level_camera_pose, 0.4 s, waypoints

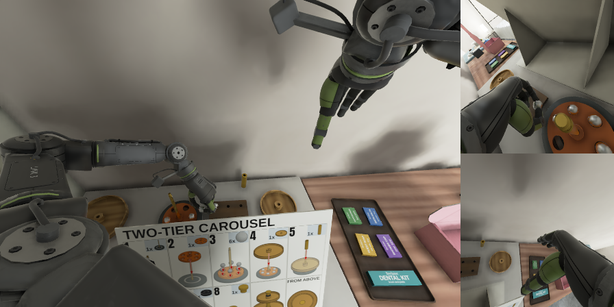R 175 198 282, 0 100 0, 48 0 88, 96, tips 15 -12 123, 21 106 124, 4 106 125, -13 107 122, -28 104 102. L -97 579 308, -7 98 -16, -90 0 43, 7, tips 18 -31 107, 19 -62 108, 6 -44 64, -10 -41 58, -21 -40 52. Base. Camera 641, 0 70 71, 100 0 0
R544550320500600500548500588096t500500500i500500500m500500500r500500500l500500500 L476645327493598484410500543007t500500500i500500500m500500500r500500500l500500500 B500500500

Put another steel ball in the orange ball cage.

L454645331498598483401500513000t500493497i501509496m500499498r499499499l500498498
